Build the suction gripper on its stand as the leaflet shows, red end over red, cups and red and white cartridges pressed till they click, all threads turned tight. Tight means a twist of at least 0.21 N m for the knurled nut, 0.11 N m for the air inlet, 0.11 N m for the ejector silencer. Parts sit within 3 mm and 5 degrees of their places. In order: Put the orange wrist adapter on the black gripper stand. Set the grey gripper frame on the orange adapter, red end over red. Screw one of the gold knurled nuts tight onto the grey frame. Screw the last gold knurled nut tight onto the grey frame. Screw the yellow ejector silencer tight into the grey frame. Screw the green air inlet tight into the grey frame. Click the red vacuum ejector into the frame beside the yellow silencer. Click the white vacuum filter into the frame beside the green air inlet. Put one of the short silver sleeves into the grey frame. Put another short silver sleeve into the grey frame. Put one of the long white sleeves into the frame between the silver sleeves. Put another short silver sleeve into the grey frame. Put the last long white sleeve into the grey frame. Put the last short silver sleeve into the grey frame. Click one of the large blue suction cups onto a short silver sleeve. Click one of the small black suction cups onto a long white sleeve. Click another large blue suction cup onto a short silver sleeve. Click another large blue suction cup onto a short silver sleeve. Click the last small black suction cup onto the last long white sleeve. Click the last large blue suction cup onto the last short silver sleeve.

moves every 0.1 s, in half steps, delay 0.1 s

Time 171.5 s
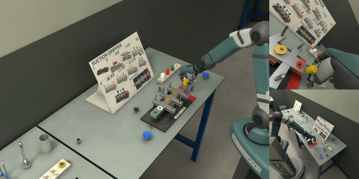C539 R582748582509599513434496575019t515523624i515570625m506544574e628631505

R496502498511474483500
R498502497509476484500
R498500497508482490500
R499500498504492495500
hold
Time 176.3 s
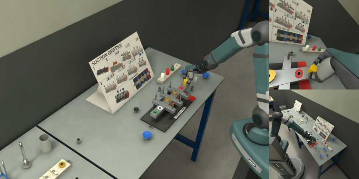C539 R582747582480598496478500598008t511531624i516564625m506545563e630631505

Rt500463501i507537500m498547557
Rt499465499i507533498m498564542
Rt501477496i506520496m501557522
Rt501488497m502540506
Rm502511499
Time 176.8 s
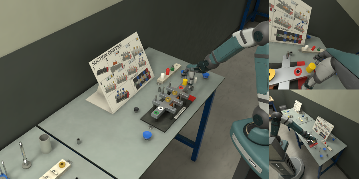C539 R583747582480598496479500598090t515494625i523602625m504596626e630631505

R501494497t500507500i500494500m501495499
R500480500t500511501i500488501m500487500
R499464503t500514501i500487501
R499444506t500513500i500488500m500488500
R497436517502498499500t500512500i500489500m500489500
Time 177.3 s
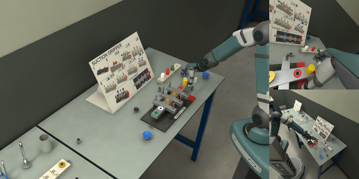C539 R582744582480598496479500598081t515499624i524594626m506597626e631629502

R491460547501496494500t500511500i500490500m500489500
R483490576502494492500t500506500i500496500m500490500
R481512590503492491500t500504500i500496500m500495500
R482522592503492491500t500499500i500499500m500500499
R483524590504492492500t500506499i500496499m500498499
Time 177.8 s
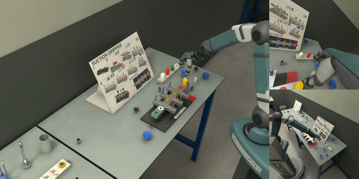C539 R579736597485599496475500597055t515512624i524582626m506582626e629632508

R483526590504492492500t500499500i500499500m500499500
R482526592504492492500t500507500i500496500m500495500
R482526589504490492500t500499500i500501500m500499500
R483526586504490492500
R485526582504492492500i500501500m500501500
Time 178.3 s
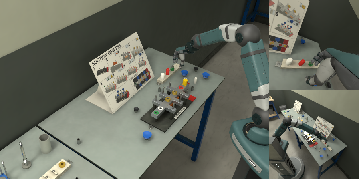C539 R575743621494600498467500594047t515517624i524578625m506579625e622646527

R488524568504494495500
R490524553504494495500
R493522533
R498520518
R500510507
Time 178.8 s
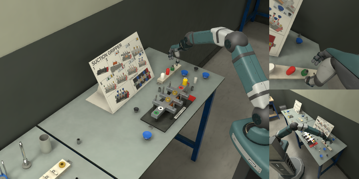C539 R572750638500600499461501592051t515514624i524580625m506580625e618660539

hold
R500500500
hold
R500502500t500505500i500495500m500495500
R499514498
R499528498i500495500
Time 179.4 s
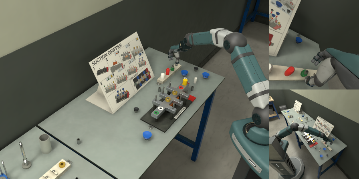C539 R572751639500600500461500592049t515515624i524579625m506579625e618661540

R500538500t500504500i500495500m500496500
R500540500t500504500i500495500m500496500
R500536500i500495500m500496500
R499528498t500503500i500495500m500496500
R499520498t500503500i500495500m500496500
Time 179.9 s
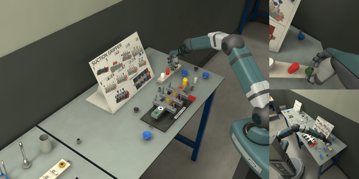C539 R572760639500600500461500592035t515521624i524570625m506572625e617666542

R500512500t500503500i500495500m500496500
Rt500504500i500495500m500496500
Rt500504500i500495500m500496500
Rt500504500i500495500m500496500
Rt500504500m500496500
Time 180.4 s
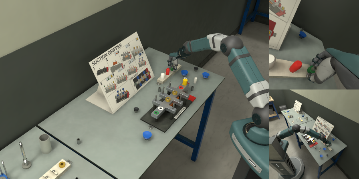C539 R571763639500600500461500592024t516526624i524563626m506566625e616667543

Rt500504500i500500499m500496500
Rt500499500m500496500
Rt500504499i499496499m500499499
Rt500509497i499492498m500497498
Rt501512497m500496498
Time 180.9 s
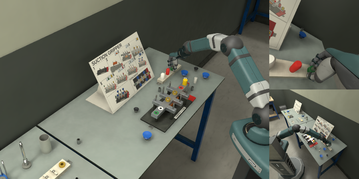C539 R571763639500600500461500592020t516527624i524562625m506563625e616667543

hold
hold
hold
R500478500i498493498m500495498
R499456496500498500500t501511497
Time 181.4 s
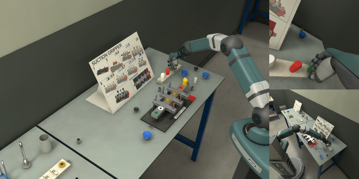C539 R571763639500600500461500592018t515529624i524561625m506563625e616667543

R495440482
R489434462500496500500t501512497
R483436439499492498500
R478442421499490498500t502513497i499492498
R472450411500490500500t502514496m500494498
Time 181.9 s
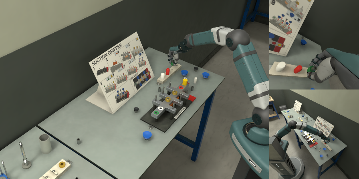C539 R569747629500600500457500590018t515529624i524561625m506562625e618655535

R470458405500488500500t502515496i499491498
R469466400497488499500i498491497
R468468399497486499500
R467472400499486498500
R466476398497484499500
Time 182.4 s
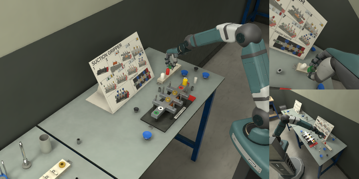C539 R561736603500600501447499585017t515529624i524560626m507562625e620640517

R467480397497484499500
R466482395498484501500
R465484394500482500500
R465488394499480498500
R465492394497480499500
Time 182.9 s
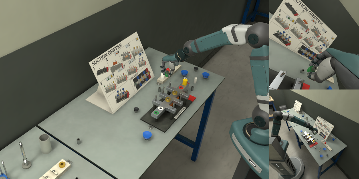C539 R553731575500600501434499575017t515529624i524560626m507562625e623631501

R465494394497480499500
R465498394498478501500
R464502392498478501500
R464508392497478499500
R464514392497476499500t503515496m499493497
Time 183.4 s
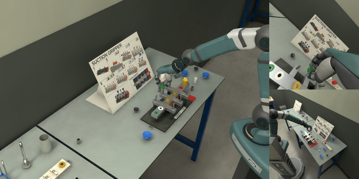C539 R545730547500600501420500560017t515529624i524560626m507562625e627627490

R464522396498476501500
R468530406498478501500
R476540427498484501500
R483544449498488501500
R489538469
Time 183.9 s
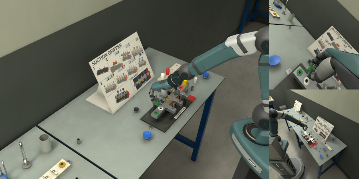C539 R538737526500600500411500546017t515529624i524560626m506562625e625627485

R494528484
R498516494
hold
R499500498
hold
hold
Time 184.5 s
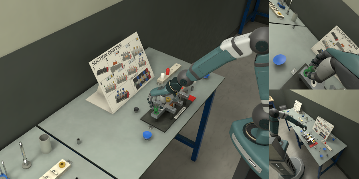C539 R537743522500600500410500543017t515529624i524560626m506562625e620628487

R502504499
R505508497
R505508497
R503510498
R502512499
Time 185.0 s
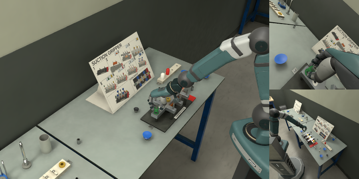C539 R537745521499600500410500543017t515529624i524560626m506562625e620628487

R500512500
R500510500
R500510500
R500510500
R500500500
